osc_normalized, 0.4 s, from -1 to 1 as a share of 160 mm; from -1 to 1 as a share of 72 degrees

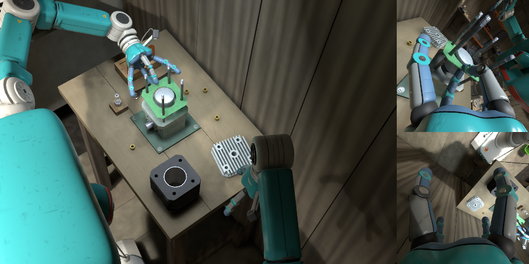R 453 -160 318, 0 0 -100, -1 100 0, 126, tips 0 -73 123, 72 0 123, 0 72 123, -72 0 123. L 425 330 154, 12 -98 -15, 2 -15 99, 0, tips 0 6 122, 75 0 122, 0 -6 123, -75 0 122. Base. Camera 94 -497 1399, 26 43 -86, 89 -45 4

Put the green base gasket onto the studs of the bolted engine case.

[0.000, 0.000, 0.000, 0.000, 0.000, 0.000, -1.00, 0.000, 0.000, 0.000, 0.000, 0.000, 0.000, 0.000, 0.000, 0.000, 0.000, 0.000, 0.000, 0.000, 0.000, 0.000, 0.000, 0.000, 0.000, 0.90, 0.000, 0.023, -0.002, 0.000, 0.000, 0.000, 0.000, -0.024, -0.003, 0.000, 0.000, 0.000, 0.000, 0.000, 0.000]
